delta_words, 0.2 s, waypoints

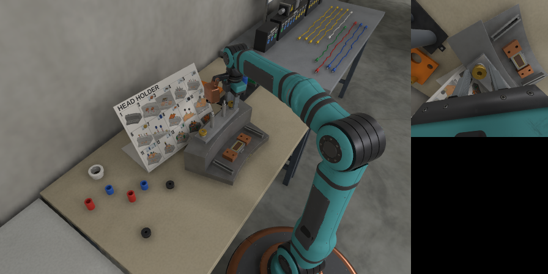R 118 783 965, 0 100 1, 48 1 -88, 41. Base. Camera 949, 0 72 70, 100 -1 0

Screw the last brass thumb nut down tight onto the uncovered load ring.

R away 1 ccw 34 B500500500
